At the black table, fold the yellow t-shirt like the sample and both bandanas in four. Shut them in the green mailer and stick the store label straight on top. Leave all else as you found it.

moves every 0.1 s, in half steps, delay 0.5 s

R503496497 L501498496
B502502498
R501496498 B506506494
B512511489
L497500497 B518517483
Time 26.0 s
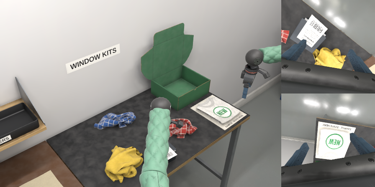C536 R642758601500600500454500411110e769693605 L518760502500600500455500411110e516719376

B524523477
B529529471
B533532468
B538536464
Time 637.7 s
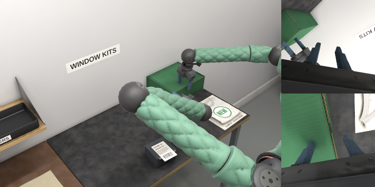C536 R563780649495600506564508424077e691717631 L543753589445513583440426471039e494673478

R501500498
hold
hold
R499500497
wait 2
R501500496
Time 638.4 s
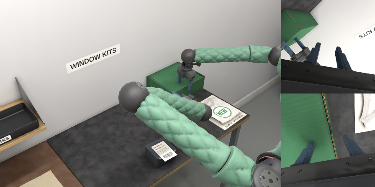C536 R563780649496600506564507424077e691717631 L543753589445513583440426471039e494673478

hold
hold
R501500496
R503500492
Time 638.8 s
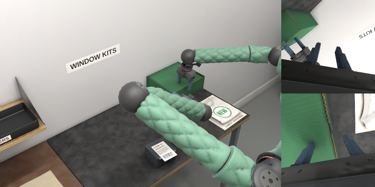C536 R562781649496600506564507424077e690717631 L543753589445513583440426471039e494673478

R506500489
R506500487
R507502485
R508502484
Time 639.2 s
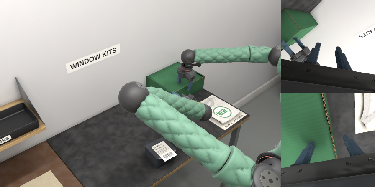C536 R563781649496600506564507424077e691718631 L543753589445513583440426471039e494673478

R510502482498500499497
R511502480
R513502481
R513502479
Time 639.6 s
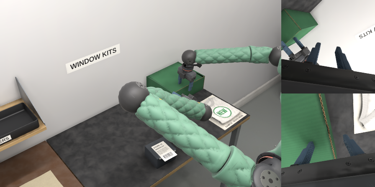C536 R564781648495600506564508424078e692718631 L543753589445513583440426471039e494673478

R514502477
R514502475
R514502477
R511502480
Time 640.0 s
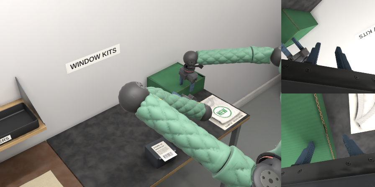C536 R566781645495600506564508424075e694718631 L543753589445513583440426471039e494673478

R506502487
hold
R502502494
hold
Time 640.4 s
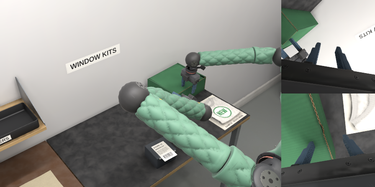C536 R569782640495600506564508424075e697718631 L543753589445513583440426471039e494673478

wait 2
R501498496
R501494496e485498501 Le499506510
R501488496e483496501
R501482496e487488500
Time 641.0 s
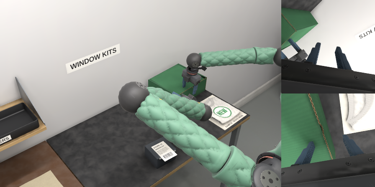C536 R569782639495600506564508424075e698719631 L543753589445513583440426471039e494673478

R501478498e485488499 Le497506514
R501472498e485484499 L499498496e497502516
R499470497e485482499 Le498498518
R501470496e485478499 Le498500520
R501466498e485476499 Le498502520
R501460498e487472500 Le497500522
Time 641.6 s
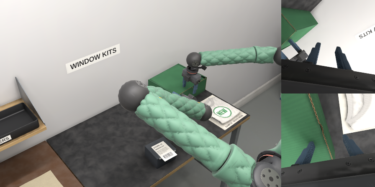C536 R569780639496600505564507424075e698715631 L543753589445513583440426471039e493672479

R499460496e485472499 L501500498e499500523
R499458496e485468499 Le499498523
R499456497e485466499 Le499498523
R501454498e485464499 Le499496523
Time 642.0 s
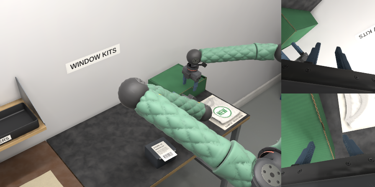C536 R569774639496600505564507424075e698709631 L543753589445513583440426471039e493670482

R501450498e485462499 Le501496523
R501450496e485460499 L499498496e501496522
R499448496e485462499 Le499498521
R499448496e485462501 Le499496521
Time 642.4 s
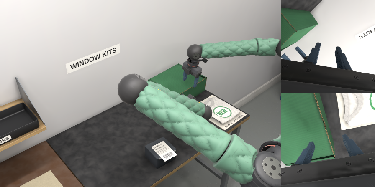C536 R569765639496600505564507424075e698701631 L543753589445513583440426471039e493668485

R499448497e485462501 Le501496522
R501450498e485460499 L501498496499500502500e501496522
R501450496e485460499 Le502496520
R501450496e485462499 Le503498518
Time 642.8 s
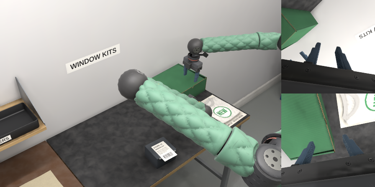C536 R569757639496600505564507424075e698692631 L543754589445513583440426471039e493665489

R499450496e485466501 Le501498515
R499450497e485466501 Le501498515
R499452497e485462501 Le503496516
R501456498e485464501 Le503496516
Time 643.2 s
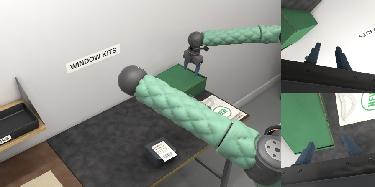C536 R569747639496600505564507424075e698682631 L543753589445512583440425472039e493663493

R501456496e485464501 Le505496516
R499458496e485466501 Le505494516
R499462496e483468501 Le506496515
R499464496e483472501 L499496497e504496512
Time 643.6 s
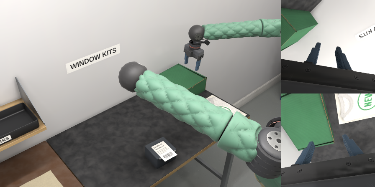C536 R569736639496600505564507424075e698673631 L543753589445512583440425471039e493661496

R501468498e485478501 Le503498509
R501470498e483484501
R501474496e485486501 Le506502508
R499476496e483488501 L501496496e503500505
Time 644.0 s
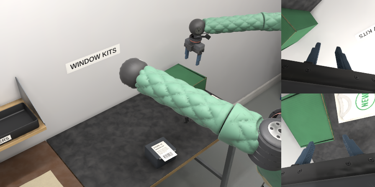C536 R569729639496600505564507424075e698664631 L543753589445512583440425471039e494658499

R499480496e483490501 Le503500505
R499484496
hold
R501492498
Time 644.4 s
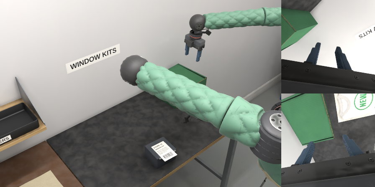C536 R569723639496600505564507424075e698659631 L542753589445512583440425471039e495657500

R501494498
hold
hold
hold
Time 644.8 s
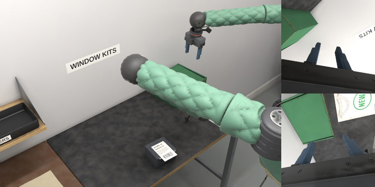C536 R569720639496600505564507424075e698656631 L543753589445512583440425472039e495657500

L495496484497500503500e485512482
L490496467491502510500e471524461
L484498446484504516500e459530440
L480500432480506521500e454532428
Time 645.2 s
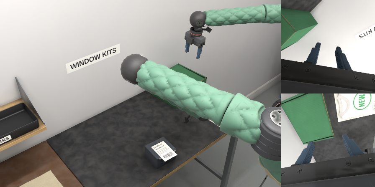C536 R569720639496600505564507424075e698656631 L543753589445513583440425472039e495657500

L480500428480506523500e451534419
L482498429479506525500e457534420
L485504425477506524500e459538415
L487500426477506524500e462536412
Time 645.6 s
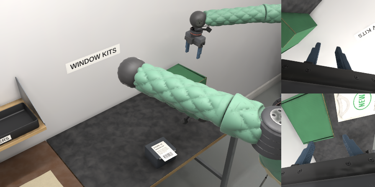C536 R569720639496600505564507424075e698656631 L541753583445514582445420477039e490660493

L488500427480506523500e468542412
L489504425480506523500e471542410
L492504423477506524500e475542410
L494502424477506524500e477542404
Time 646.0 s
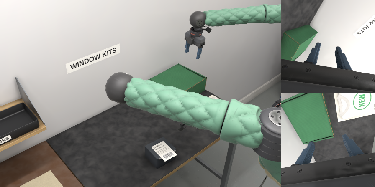C536 R569720639496600505564507424075e698656631 L537754569446518582459409493039e480666476

L495502425483504520500e480546401
L496506423489504515500e485554392
L497508419494502511500e492564384
L500512416500502506500e500568378
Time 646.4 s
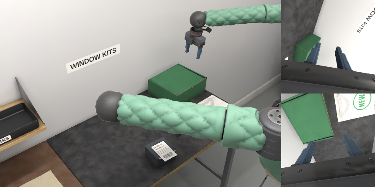C536 R569720639496600505564507424075e698656631 L534755554446522581475404509039e473674457

L503516415505500504500e505568375
L505518415e514564376
L509522416506500502500e518554388
L510526419e521542399
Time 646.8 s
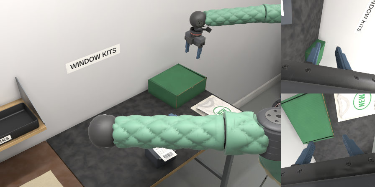C536 R569720639496600505564507424075e698656631 L533756536445523580487403519039e470685434

L512528426505500504500
L513532435505500504497e517528442
L517538442503500503500e516528457
L519546449503500503500e518536464
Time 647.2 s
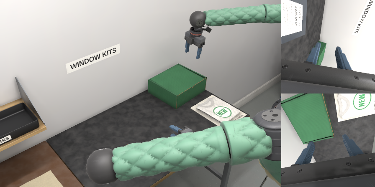C536 R569720639496600505564507424075e698656631 L534760521445521581488402517039e472698408

L517554455503500503500
L517562461503500503500
L516558472e516538490
L513544481502500501500e518536485
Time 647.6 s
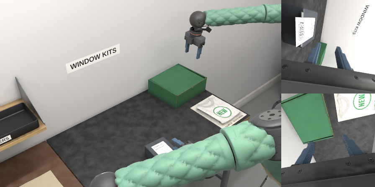C536 R569720639496600505564507424075e698656631 L536769505445517581490401514036e476704394

L508524488e513522487
hold
hold
hold
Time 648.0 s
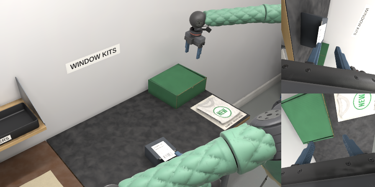C536 R569720639496600505564507424075e698656631 L539779499444514582492401512036e480713390

hold
hold
hold
L504498501
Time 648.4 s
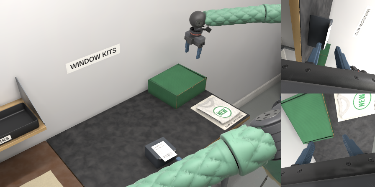C536 R569720639496600505564507424075e698656631 L540783497444514582492401511036e481716387

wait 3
L499500502502500501497
L494502504503500503495
L491504508503502503500
L490506511505502504497
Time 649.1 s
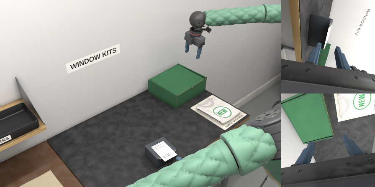C536 R569720639496600505564507424075e698656631 L540783498444514582492401511036e481716388

L487508513505500504500
L489506513505500504500
L489504515505500504500
L489504515504500506496
L489502515505500504500
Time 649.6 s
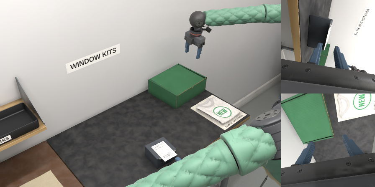C536 R569720639496600505564507424075e698656631 L538784499445512582493401509028e481716388

L489500515e496500520
L488498517
L488498517501500503496
L490498518
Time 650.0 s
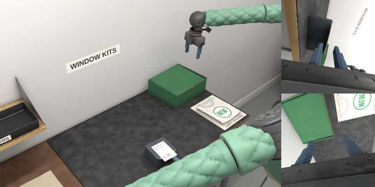C536 R569720639496600505564507424075e698656631 L535786502444507583496400505024e481718390

L490498518
L493498515
L497498509
L501498504
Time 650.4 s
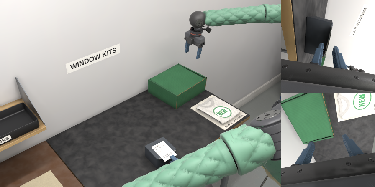C536 R569720639496600505564507424075e698656631 L532786506444504583497400504020e481717393

hold
hold
hold
L502498501502500501479
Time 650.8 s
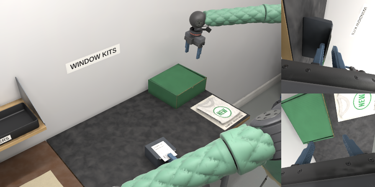C536 R569720639496600505564507424075e698656631 L530786510444504583498400503020e481718394

hold
L503496499500500500500
L503496499
hold
hold
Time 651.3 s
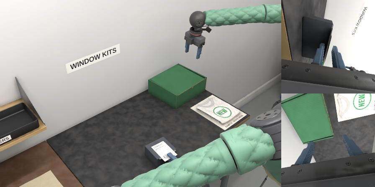C536 R569720639496600505564507424075e698656631 L530786510444503583498400503020e481718394

hold
hold
hold
L501498498496500499500
L501494498495500496500
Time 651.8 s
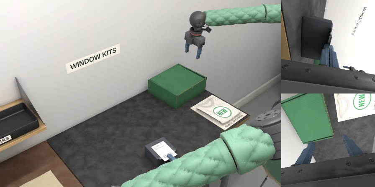C536 R569720639496600505564507424075e698656631 L530786510444503583498400502000e481718394

L500492500493500496500
L500490500493498496500e494488506
L500490500491498495500e492484506
L500490500491500495500
L499490502493500496500
L499490502493500496500
L499490502493500496500
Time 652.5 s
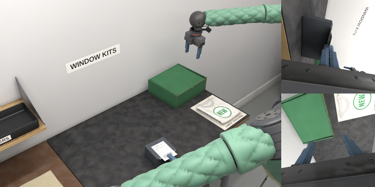C536 R569720639496600505564507424075e698656631 L530785510444508583496400507000e480716394

L500490500493500496500
L502490501493500496500
L502490501493500496500
L501490503493500496500
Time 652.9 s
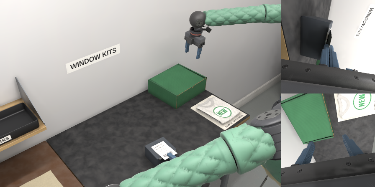C536 R569720639496600505564507424075e698656631 L530784510444514582492401511000e479713393

L499490502495500496500
L499492502497498497500
hold
L503496499498500499500
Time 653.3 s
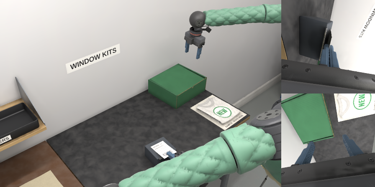C536 R569720639496600505564507424075e698656631 L529783511445520581489402517000e478711392

hold
hold
hold
L502494501
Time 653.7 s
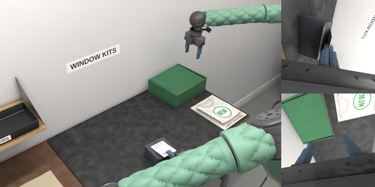C536 R569720639496600505564507424075e698656631 L529781511445524580486403520000e478709391

L501488503498500499500
L501482504497500497500
L501480504497500497500
L501478504497500497500
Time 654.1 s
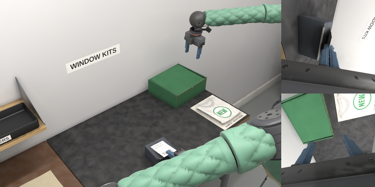C536 R569720639496600505564507424075e698656631 L529781511445525580486403521000e478709391

L501476504e492484506
L501474504e490482505
L499474502
L499476502501500503500
